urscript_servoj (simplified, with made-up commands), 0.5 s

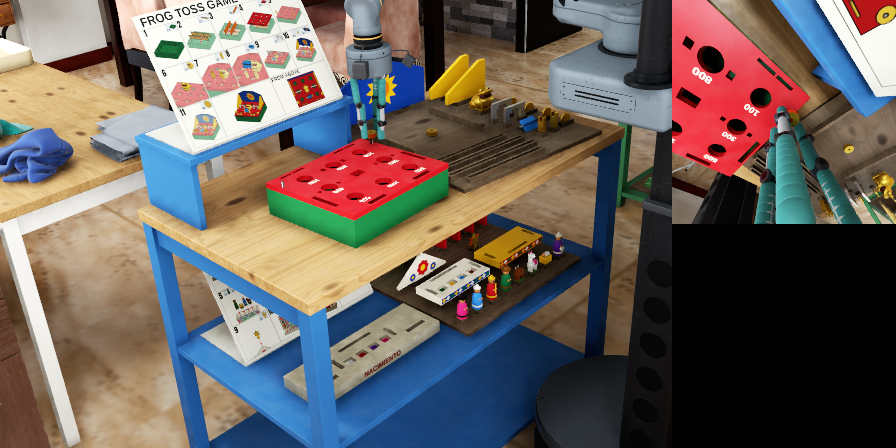R joints 10 -49 57 80 -12 51 -63, 556 252 110, -2 1 -100, 100 -4 -2, 30. Torso joints 848. Base. Camera -751 1486 816, 68 -57 -46, -67 -74 -8
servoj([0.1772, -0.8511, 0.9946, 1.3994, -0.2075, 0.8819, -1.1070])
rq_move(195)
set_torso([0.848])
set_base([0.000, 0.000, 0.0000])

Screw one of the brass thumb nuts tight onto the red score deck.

servoj([0.1766, -0.8511, 1.0238, 1.3932, -0.1999, 0.8539, -1.0982])
rq_move(254)
